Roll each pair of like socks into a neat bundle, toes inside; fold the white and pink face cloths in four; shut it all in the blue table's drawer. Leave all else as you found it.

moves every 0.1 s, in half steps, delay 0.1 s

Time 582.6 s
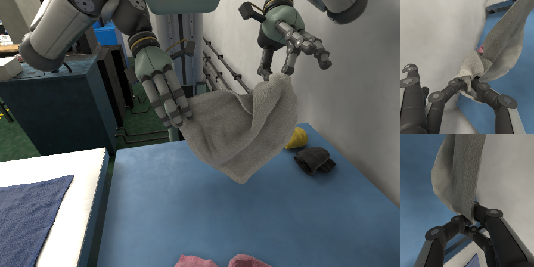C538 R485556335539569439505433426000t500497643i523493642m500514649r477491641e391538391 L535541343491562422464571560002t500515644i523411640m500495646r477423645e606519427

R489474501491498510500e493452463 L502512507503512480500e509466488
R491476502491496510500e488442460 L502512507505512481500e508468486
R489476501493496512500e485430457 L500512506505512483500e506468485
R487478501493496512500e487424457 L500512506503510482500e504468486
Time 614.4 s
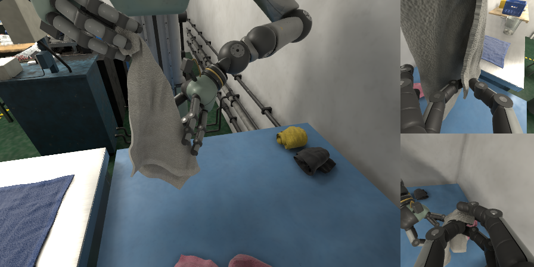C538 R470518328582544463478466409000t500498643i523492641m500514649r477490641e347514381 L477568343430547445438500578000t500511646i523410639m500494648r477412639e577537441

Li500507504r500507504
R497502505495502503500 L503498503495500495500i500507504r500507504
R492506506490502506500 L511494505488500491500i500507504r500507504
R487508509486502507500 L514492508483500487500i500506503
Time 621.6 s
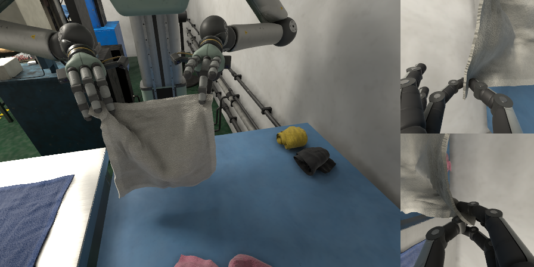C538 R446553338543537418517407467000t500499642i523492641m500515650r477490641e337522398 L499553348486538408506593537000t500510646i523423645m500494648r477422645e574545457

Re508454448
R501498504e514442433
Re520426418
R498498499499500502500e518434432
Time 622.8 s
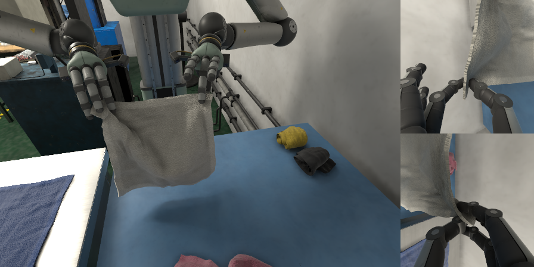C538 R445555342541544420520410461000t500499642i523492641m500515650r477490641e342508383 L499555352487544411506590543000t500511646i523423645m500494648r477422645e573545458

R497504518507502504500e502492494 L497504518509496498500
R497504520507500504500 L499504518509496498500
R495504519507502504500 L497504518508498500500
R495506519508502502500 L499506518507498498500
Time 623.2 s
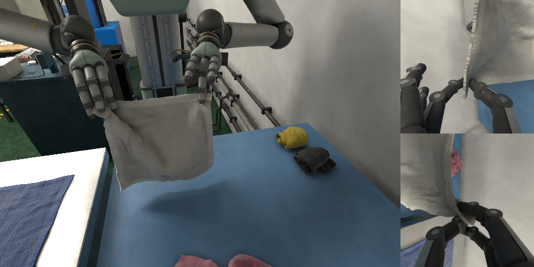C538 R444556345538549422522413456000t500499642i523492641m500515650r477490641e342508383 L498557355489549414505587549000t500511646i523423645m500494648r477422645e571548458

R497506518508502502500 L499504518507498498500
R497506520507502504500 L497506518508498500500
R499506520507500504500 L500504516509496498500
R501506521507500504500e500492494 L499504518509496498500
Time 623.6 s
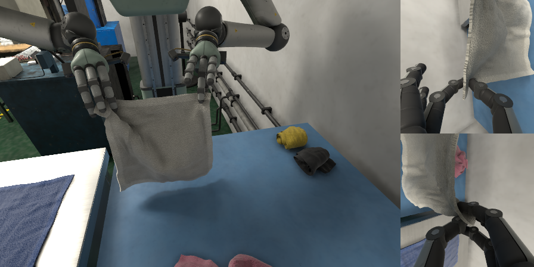C538 R443558348537555425524416451000t500499642i523492641m500515650r477490641e341507383 L498558359492554417505584554000t500511646i523423645m500494648r477422645e566551458

R508506525508500500500e527468460 L498504516506498500500
R510506523508500500500e560426425 L501504513504498499500e469518492
R495502509503502505500e564404424 L501504513504498499500e462522488
R487500501e541432455 Le473514491
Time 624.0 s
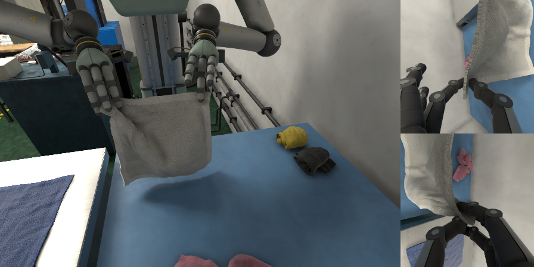C538 R443559351535558427525419447000t500499642i523492641m500515650r477490641e350494371 L498559362493558419505581558000t500511646i523423645m500494648r477422645e559556456

R493500504501502502500 L501500504502500499500
hold
hold
hold
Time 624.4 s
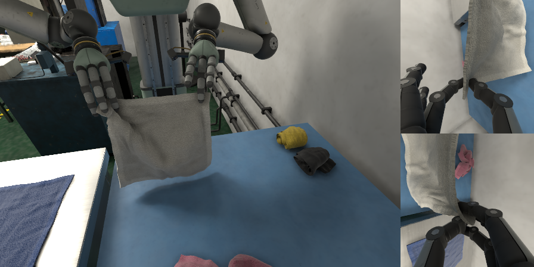C538 R442559351534559427525419447000t500499642i523492641m500515650r477490641e352491370 L498560362493559420505581559000t500511646i523423645m500494648r477422645e558556455

hold
hold
hold
hold
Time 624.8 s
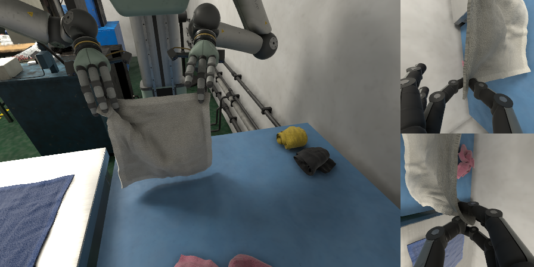C538 R442560351534559427525419447000t500499642i523492641m500515650r477490641e352491370 L498560362493559420505581559000t500511646i523423645m500494648r477422645e558556455

hold
hold
hold
hold
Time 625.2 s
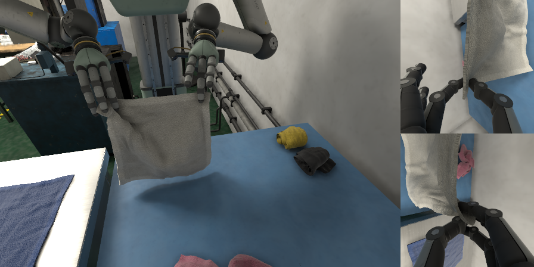C538 R442560351534559427525419447000t500499642i523492641m500515650r477490641e352491370 L498560362493559420505581559000t500511646i523423645m500494648r477422645e558556455

hold
hold
hold
hold
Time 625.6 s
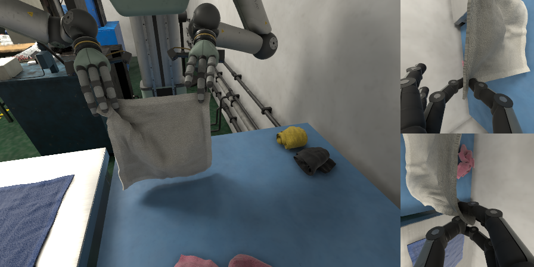C538 R442560351534559427525419447000t500499642i523492641m500515650r477490641e352491370 L498560362493559420505581559000t500511646i523423645m500494648r477422645e558556455

hold
hold
hold
hold
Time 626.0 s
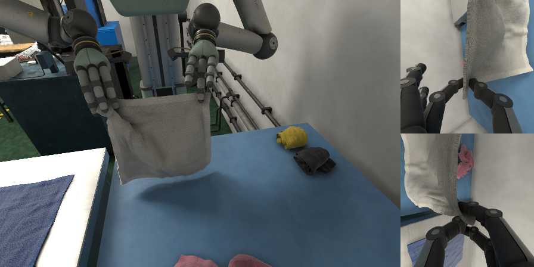C538 R442560351534559427525419447000t500499642i523492641m500515650r477490641e352491370 L498560362493559420505581559000t500511646i523423645m500494648r477422645e558556455

hold
hold
hold
hold
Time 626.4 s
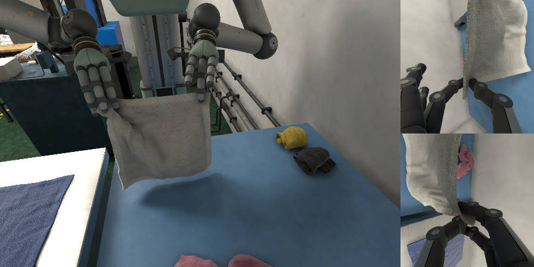C538 R442560351534559427525419447000t500499642i523492641m500515650r477490641e352491370 L498560362493559420505581559000t500511646i523423645m500494648r477422645e558556455

hold
hold
hold
hold
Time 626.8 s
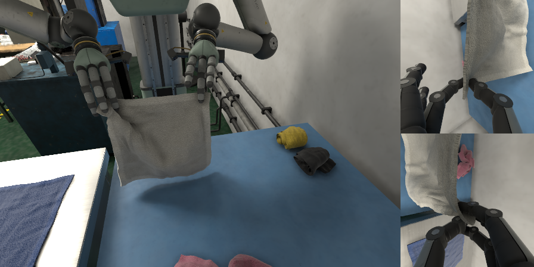C538 R442560351534559427525419447000t500499642i523492641m500515650r477490641e352491370 L498560362493559420505581559000t500511646i523423645m500494648r477422645e558556455

hold
hold
hold
hold
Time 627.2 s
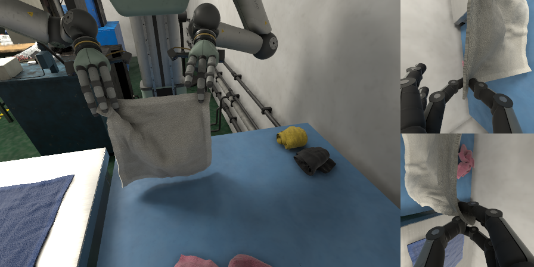C538 R442560351534559427525419447000t500499642i523492641m500515650r477490641e352491370 L498560362493559420505581559000t500511646i523423645m500494648r477422645e558556455

hold
hold
hold
R503502497e483484508 L502502492e528484505
R504508486e465484522 L505508483e546472513
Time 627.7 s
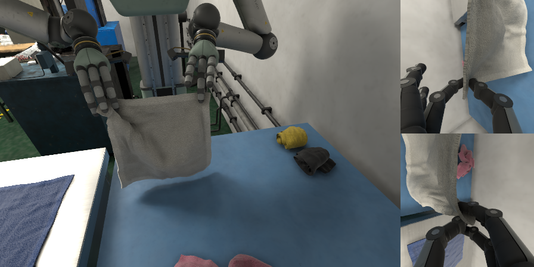C538 R442560350534559427525419447000t500499642i523492641m500515650r477490641e351490370 L498560361493559420505581559000t500511646i523423645m500494648r477422645e560555456

R503514482e461500529 L507514481e542474520
R502518484e468516527 L505514483e524486525
R503516482e475520524 L502514484e508496523
R501516482e480520520 L502516484e497504520
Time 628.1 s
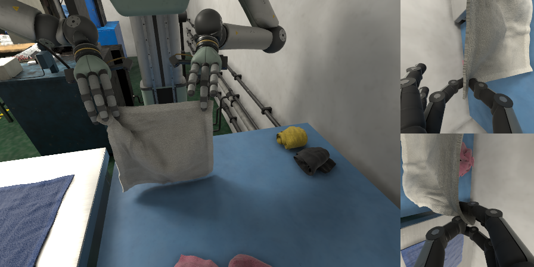C538 R443563345534559427525419447000t500499642i523492641m500515650r477490641e344491376 L500563356493559420505581559000t500511646i523423645m500494648r477422645e566551460

R501518482504500501500e485520517 L503516482502500501500e487512517
R503518482506500502500e494514509 L503516482506500500500e473518515
R503518482505500503500 L503518482506500500500e461526514
R504518485507500504500 L505518483506500500500e453530512
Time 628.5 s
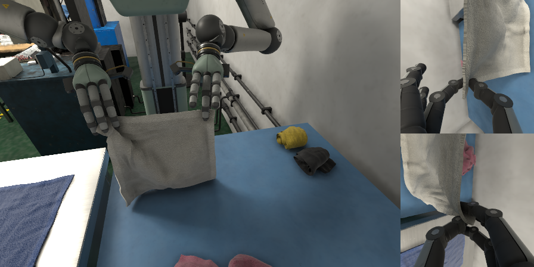C538 R444567340533562428526421444000t500499642i523492641m500515650r477490641e343494377 L501567351494562422505579562000t500511646i523423645m500494648r477422645e561555463

R503520482507502504500 L505518483506502500500e448530509
R503520480507502504500 L505518481506502500500e446528502
R503520482508502502500 L503518480508500500500e445526497
R503518482508502502500 L503518480508500500500e444524491
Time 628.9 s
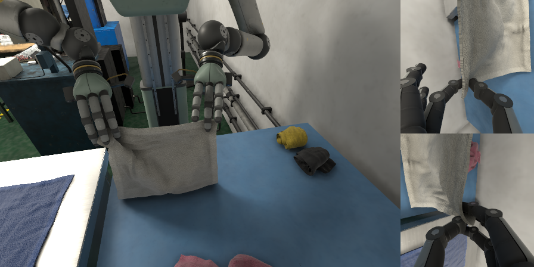C538 R444571335530566431526425440000t500499642i523492641m500515650r477490641e346495375 L502571346493566425505575566000t500511646i523423645m500494648r477422645e551560464

R503518482507502504500 L505518483506500500500e449520490
R503516480505502503500 L505518483506500500500e456518488
R503510488503500503500 L503510488504500499500e470510488
Le488504492
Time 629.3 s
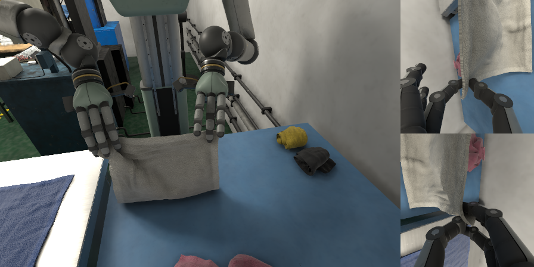C538 R445575331528569434527428436000t500499642i523492641m500515650r477490641e349496372 L503575342493569428506572569000t500511646i523423645m500494648r477422645e542564462

R501498502
hold
hold
hold
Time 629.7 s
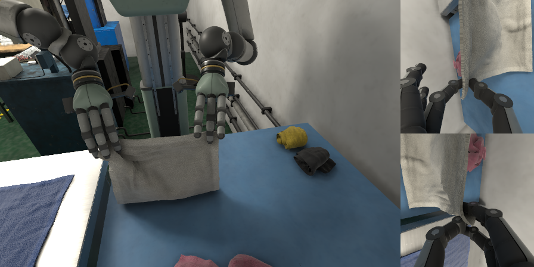C538 R445575331528570434528428436000t500499642i523492641m500515650r477490641e349496372 L503575343494569428506572569000t500511646i523423645m500494648r477422645e542564462

hold
hold
hold
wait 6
R502512492504500501500 L504512493504500499500
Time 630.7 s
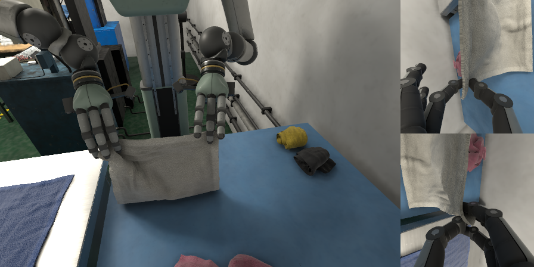C538 R445575331528570434528428436000t500499642i523492641m500515650r477490641e349496372 L503575342494569428506572569000t500511646i523423645m500494648r477422645e542564462

R505524481506500502500 L506524485506500500500
R507528475508500502500 L506528479508500500500
R505528474507500504500 L508528479509500498500
R504528476507500504500 L507528481509500498500
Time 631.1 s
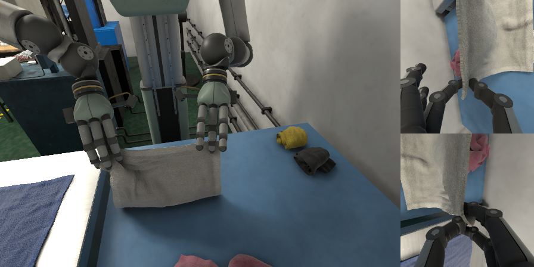C538 R446581326527573437529432433000t500499642i523492641m500515650r477490641e353497370 L504581338494574433506568573000t500511646i523423645m500494648r477422645e536565458

R506526477507500504500 L509528482508500500500
R506526479507500504500 L507526481508500500500
R504528478508500502500 L507526481509500498500
R504530478508500502500e524504488 L506530485507500498500
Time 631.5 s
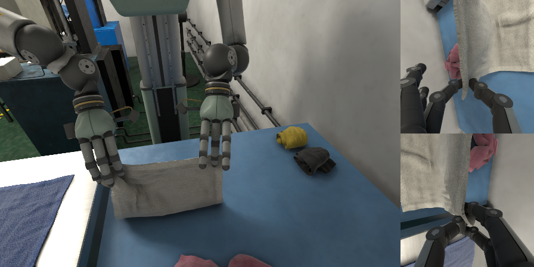C538 R447588321525577442530437429000t500499642i523492641m500515650r477490641e357499368 L505588334494578438507563578000t500511646i523423645m500494648r477422645e532566453

R505532481507500504500 L506532487506500500500
R504532486507500504500 L507534489506500500500
R503534488508500502500 L506534491506500500500
R503534488506500502500 L506534493506500500500
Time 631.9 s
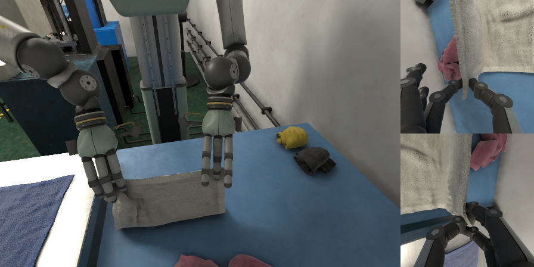C538 R448595316523581446532442425000t500499642i523492641m500515650r477490641e362501366 L507595331495581442507559581000t500511646i523423645m500494648r477422645e532565450

R502536492503500503500 L503534495506500500500
R498532501501498502500 L501532504
R496532514500498500500e504510501 L500532515
R492530521 L498532522498502501500
